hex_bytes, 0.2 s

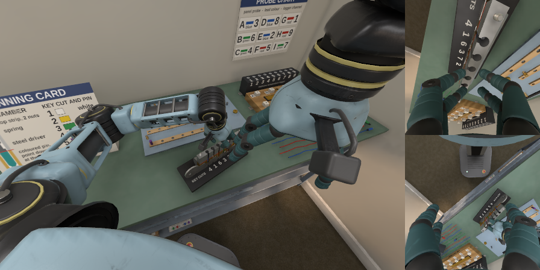R 120 207 122, 0 100 0, -94 0 34, 112, tips 19 -66 131, 19 66 131, -19 66 131, -19 -66 131. L 68 434 338, 21 94 27, -80 0 60, 22, tips 18 19 131, 19 -19 131, -19 -17 131, -19 17 131. Base. Head 20 50. Camera 572, 0 77 64, 100 0 0

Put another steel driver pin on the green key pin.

8008008008008008000008008008008008008008008008008008008007EA7FF7CC800800800CE4800800800800800800800800800800800800800800800800800
